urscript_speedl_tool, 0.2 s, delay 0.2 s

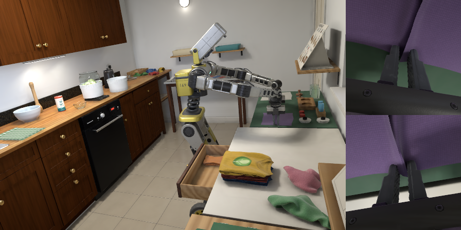R 603 688 1640, 1 100 1, 94 -1 -35, 13. L 692 688 1858, 1 100 -1, -94 1 35, 14. Base. Camera 1501, -4 31 95, 99 14 0

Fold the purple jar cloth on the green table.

speedl(in_tool([-0.001, 0.005, 0.000, 0.00, 0.00, 0.00]), a=5) # right
rq_move(240) # right
speedl(in_tool([-0.001, -0.006, -0.005, 0.00, 0.00, 0.00]), a=5) # left
rq_move(255) # left
set_base([0.000, 0.000, 0.00])
